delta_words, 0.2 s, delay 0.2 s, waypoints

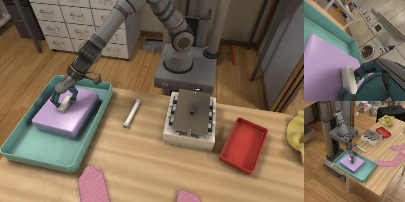R -329 628 547, -19 98 -4, -79 -18 -58, 29, tips 23 23 98, 18 68 106, 9 63 104. Base. Camera 689, -1 75 66, 100 1 0

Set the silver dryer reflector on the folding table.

R right 10 up 40 tipaway 3 cw 2 tipright 5 open 12t511488504i498498500m497504501 B500500500
